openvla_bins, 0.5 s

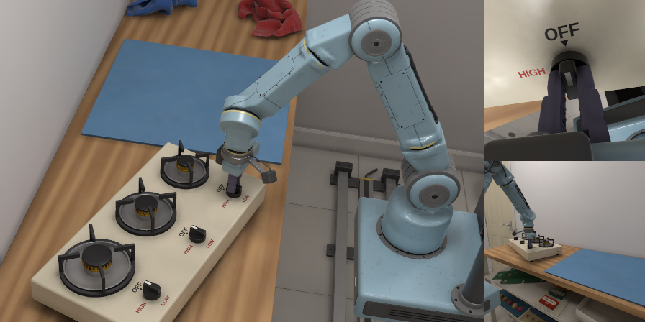R -20 56 1733, -10 77 64, 45 -53 72, 11. Base. Camera 1252, 9 -76 -64

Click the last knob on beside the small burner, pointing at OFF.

128 128 125 127 128 128 73 128 128 128
